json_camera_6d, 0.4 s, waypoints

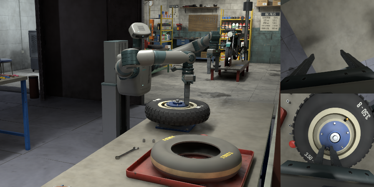R 270 49 1969, 0 98 20, -2 -20 98, 22. L 536 -163 2499, -1 98 19, -62 15 -77, 114. Base. Camera 1354, 0 -98 -20
{"right": {"position": [0.270, 0.049, 1.969], "rotation": [-1.000, 0.000, -0.020, -0.020, -0.204, 0.979], "gripper": 0.022}, "left": {"position": [0.536, -0.163, 2.499], "rotation": [0.785, 0.124, -0.606, -0.619, 0.149, -0.771], "gripper": 0.114}, "base": [0.000, 0.000, 0.000]}

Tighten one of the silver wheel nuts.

{"right": {"position": [0.270, 0.049, 1.969], "rotation": [-0.488, 0.178, -0.855, -0.873, -0.098, 0.478], "gripper": 0.022}, "left": {"position": [0.536, -0.163, 2.499], "rotation": [0.785, 0.125, -0.606, -0.619, 0.150, -0.771], "gripper": 0.114}, "base": [0.000, 0.000, 0.000]}
